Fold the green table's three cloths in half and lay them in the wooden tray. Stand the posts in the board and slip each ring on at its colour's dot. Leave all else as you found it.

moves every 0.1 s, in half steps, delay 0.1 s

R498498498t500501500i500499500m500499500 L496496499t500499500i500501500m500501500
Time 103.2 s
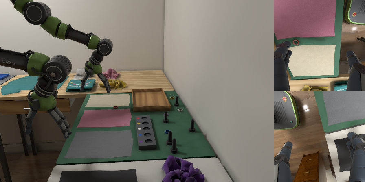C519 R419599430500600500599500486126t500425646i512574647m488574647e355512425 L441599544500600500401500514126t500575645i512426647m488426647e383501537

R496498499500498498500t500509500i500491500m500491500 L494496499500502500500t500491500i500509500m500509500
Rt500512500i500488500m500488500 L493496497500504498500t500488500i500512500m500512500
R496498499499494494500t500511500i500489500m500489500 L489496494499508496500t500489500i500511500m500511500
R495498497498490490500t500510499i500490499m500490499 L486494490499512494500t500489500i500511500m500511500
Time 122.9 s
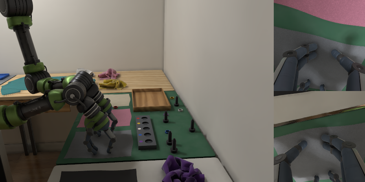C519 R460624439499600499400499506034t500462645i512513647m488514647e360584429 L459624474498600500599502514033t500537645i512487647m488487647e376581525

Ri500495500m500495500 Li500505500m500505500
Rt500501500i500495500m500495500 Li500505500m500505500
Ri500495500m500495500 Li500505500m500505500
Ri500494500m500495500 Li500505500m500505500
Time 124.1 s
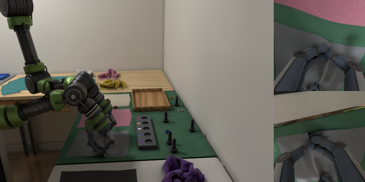C519 R460625439497600499400497506000t500482640i512490640m488491640e360584429 L459625474497600500599503514000t500518641i512509641m488509641e376582525

Lt500484494
Lt500484494
Rt500515495 Lt500483493m500511493
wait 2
Rt500515494
hold
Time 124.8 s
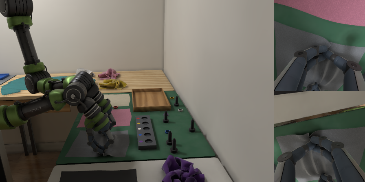C519 R460624440498600499400498506000t500484641i512489641m488490641e360584429 L459624474497600500599503514000t500517641i512509642m488509642e376581525

hold
R498500500 L498500502
R498496500 L498496502
R498492500 L498492502
R498486500500500498500 L498486500
R500480500 L498480500500500498500
R498474500t500514494 L498474500
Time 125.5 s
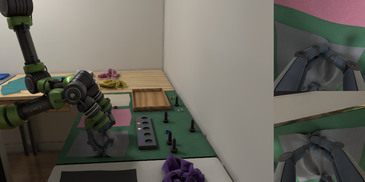C519 R460623439498600499400498506000t500485641i512489641m488490641e360584429 L459623474497600500599503514000t500515641i512510641m488510641e376581525

R498472500 L498472500
R498472500 L498472500
R498472502500500498500t500496504i500511505m500510505 L498472500500500498500t500506504i500490505m500490505
R498472502 L500472500t500504504i500487505m500487505
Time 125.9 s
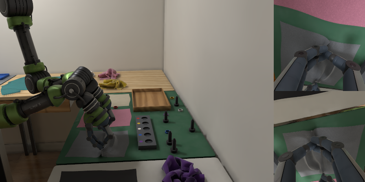C519 R460618439499600499400499506000t500484642i512491642m488491642e361584429 L459618474498600500599502514000t500516642i512509642m488509642e377581524

R498472502t500498504i500512505m500512505 L498472502t500503504i500487505m500487505
R498472500t500501502i500509503m500509503 L498472502t500499502
R498474500500500498500t500504500i500505501m500506501 L498474500502500498500t500497501m500496501
R498476500t500505500m500503500 L498478500t500495500
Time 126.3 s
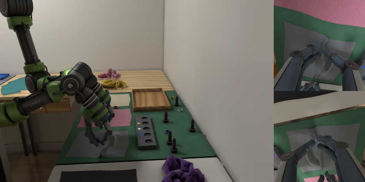C519 R460614439499600499400499506003t500483646i512503647m488503647e362584429 L459614474499600500599501514004t500517646i512497647m488497647e377581524

Rt500505500 L498484500t500495500i500499500
R498490500t500505500 Lt500495500
Rt500505500 Lt500495500
Rt500505500 Lt500495500
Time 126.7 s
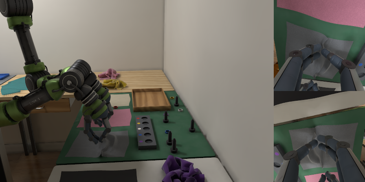C519 R460612439500600499400500506000t500489645i512504646m488504646e362584429 L459612474500600500599500514000t500512646i512496647m488496647e377581523

Rt500505500 Lt500495500
Rt500505498i500496499m500496499 Lt500499501i500497501m500497501
Rt500515492i500488494m500488494 Lt500515505i500482505m500482505
Rt500523485i500481489m500481489 Lt500539506i500459506m500460506
